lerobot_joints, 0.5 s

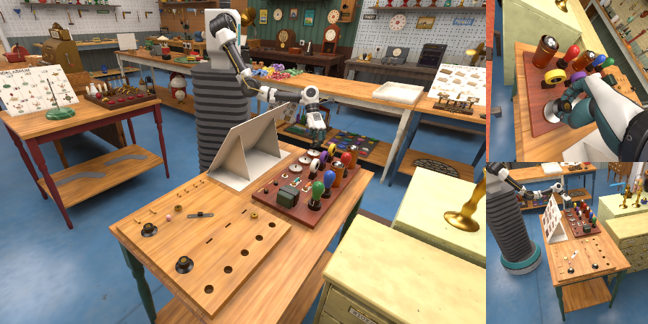R joints 27 16 62 -19 -74 67, 526 -466 75, 0 0 -100, 34 -94 0, 22, tips 15 27 124, 24 63 125, 6 65 125, -10 43 56, -22 42 51. Torso joints 445. Base. Camera 335 -1573 597, -12 85 -51, 99 15 1
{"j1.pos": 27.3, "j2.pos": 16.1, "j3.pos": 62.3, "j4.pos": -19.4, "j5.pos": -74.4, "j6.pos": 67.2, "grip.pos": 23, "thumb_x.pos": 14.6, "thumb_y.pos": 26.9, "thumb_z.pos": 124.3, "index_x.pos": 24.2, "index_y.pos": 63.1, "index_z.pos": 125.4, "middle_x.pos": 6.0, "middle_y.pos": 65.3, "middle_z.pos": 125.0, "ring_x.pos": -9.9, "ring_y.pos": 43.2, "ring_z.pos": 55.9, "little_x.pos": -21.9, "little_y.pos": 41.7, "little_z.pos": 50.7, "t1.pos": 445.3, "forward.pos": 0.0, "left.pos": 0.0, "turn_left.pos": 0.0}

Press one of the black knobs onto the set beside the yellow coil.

{"j1.pos": 27.1, "j2.pos": 15.8, "j3.pos": 60.4, "j4.pos": -20.0, "j5.pos": -72.3, "j6.pos": 68.3, "grip.pos": 8, "thumb_x.pos": 15.5, "thumb_y.pos": 41.8, "thumb_z.pos": 120.4, "index_x.pos": 23.1, "index_y.pos": 55.2, "index_z.pos": 123.5, "middle_x.pos": 6.4, "middle_y.pos": 58.8, "middle_z.pos": 123.0, "ring_x.pos": -10.0, "ring_y.pos": 43.4, "ring_z.pos": 55.8, "little_x.pos": -21.2, "little_y.pos": 40.8, "little_z.pos": 51.4, "t1.pos": 445.3, "forward.pos": 0.0, "left.pos": 0.0, "turn_left.pos": 0.0}
